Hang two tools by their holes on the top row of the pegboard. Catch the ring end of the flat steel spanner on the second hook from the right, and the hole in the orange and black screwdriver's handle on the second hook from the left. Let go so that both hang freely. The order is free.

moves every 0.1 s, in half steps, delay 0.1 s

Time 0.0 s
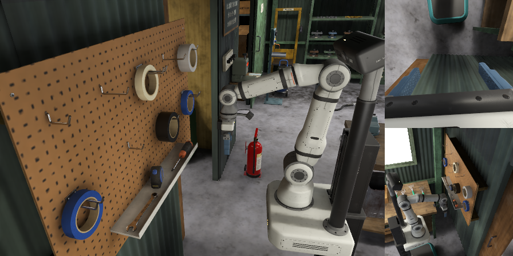C528 R530661511499600500481500402110e617580489

hold
R500494500
R500480500e500482500
R500466500e500464500
R500462500e498456500
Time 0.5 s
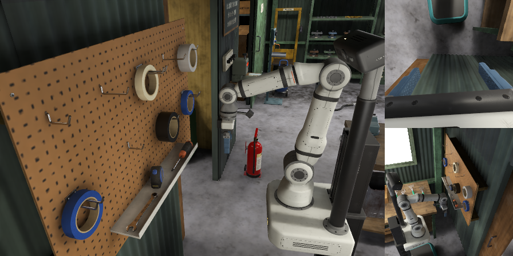C528 R530658511499600500481500402110e617579489

R500470500e498466500
Re500482500
hold
hold
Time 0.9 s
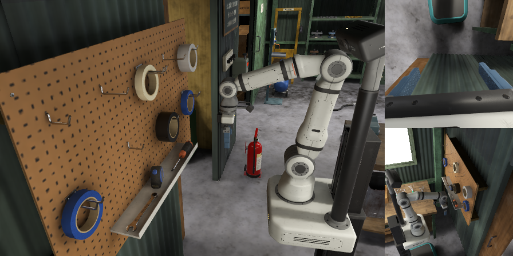C528 R530653511499600500481500402110e617572489

hold
hold
R494498499502494500460
R488498497502486500460
R479496495504474501460
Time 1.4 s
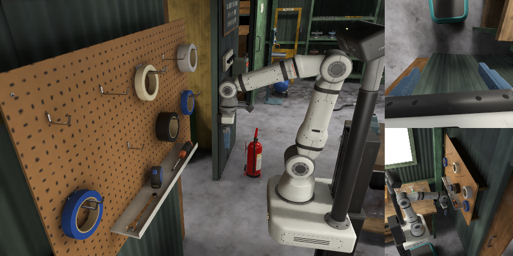C528 R529653511499600501484501401105e617572489

R473496494505466503460
R469496493505462503460
R469496493505460503460
R467496493505460503500
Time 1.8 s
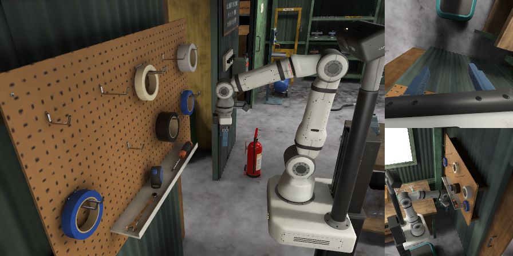C528 R523652509497600504508504400068e614571491

R469496491505460503500
R469494491505460503500
R467494493507460504500
R467496493507460504500
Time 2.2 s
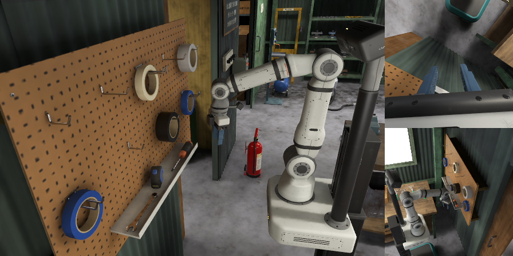C528 R517651508494600507536509407042e610571492

R467496491505460503500
R467494491505460503500
R467494491505460503500
R467496491505462503500
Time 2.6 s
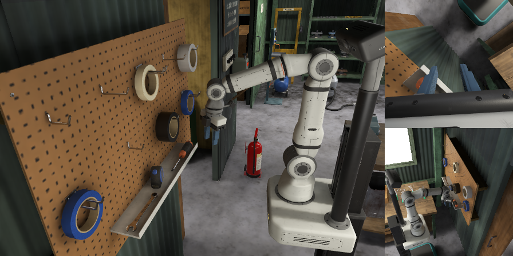C528 R510650506489599509560514421042e607571493

R467496493505462503500
R467496491505460503500
R467494491507460504500
R469494491507460504500
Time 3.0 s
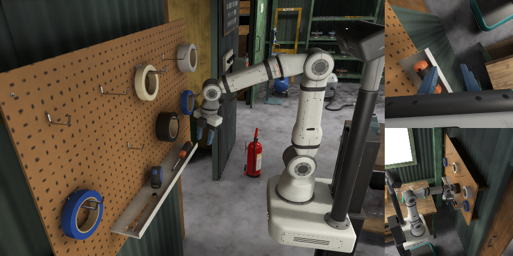C528 R503650504485598509579518442042e603570493

R467496493505462503500
R458496497503466503500
R450498503503474503500
R449500509502486500500
